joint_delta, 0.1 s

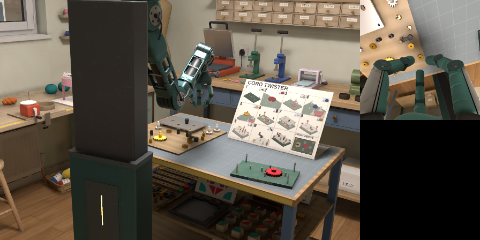R joints 11 23 107 24 -97 151, 523 -42 198, 0 -1 -100, -88 -47 1, 26, tips 0 -21 152, 19 11 152, -19 11 152. Torso joints 812. Base. Camera -1104 -643 651, 88 37 -29, 40 -92 2

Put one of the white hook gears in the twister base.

R441538472497498518501t500500500i500500500m500500500 B500500500
